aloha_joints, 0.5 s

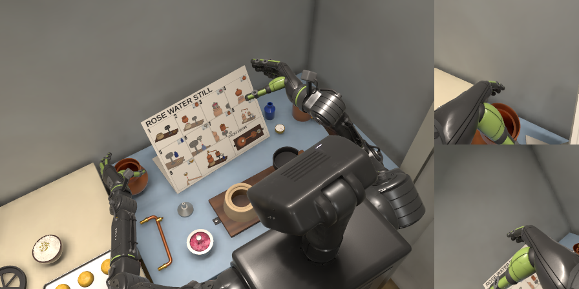R joints 37 27 -9 140 22 -87 101, 494 -158 502, 64 72 -26, 76 -65 8, 96, tips 15 -12 123, 21 106 124, 4 106 125, -13 107 122, -28 104 102. L joints 41 30 -49 59 -3 -11 115, 711 222 134, 57 -62 -53, -79 -58 -18, 96, tips 15 20 119, 21 -114 120, 4 -115 121, -13 -115 117, -28 -111 97. Torso joints 468. Base. Camera -158 243 1274, 54 -23 -81, -49 -87 -9
[0.719, 0.520, -0.850, 1.028, -0.044, -0.189, 2.007, 1.00, 0.015, 0.020, 0.119, 0.021, -0.114, 0.120, 0.004, -0.115, 0.121, -0.013, -0.115, 0.117, -0.028, -0.111, 0.097, 0.654, 0.464, -0.164, 2.436, 0.379, -1.518, 1.765, 1.00, 0.015, -0.012, 0.123, 0.021, 0.106, 0.124, 0.004, 0.106, 0.125, -0.013, 0.107, 0.122, -0.028, 0.104, 0.102, 0.468, 0.000, 0.000, 0.000]

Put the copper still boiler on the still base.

[0.683, 0.411, -0.737, 0.833, -0.132, -0.049, 1.958, 1.00, 0.015, 0.020, 0.119, 0.021, -0.114, 0.120, 0.004, -0.115, 0.121, -0.013, -0.115, 0.117, -0.028, -0.111, 0.098, 0.654, 0.464, -0.164, 2.437, 0.379, -1.518, 1.765, 1.00, 0.015, -0.012, 0.123, 0.021, 0.106, 0.124, 0.004, 0.106, 0.125, -0.013, 0.107, 0.122, -0.028, 0.104, 0.102, 0.468, 0.000, 0.000, 0.000]
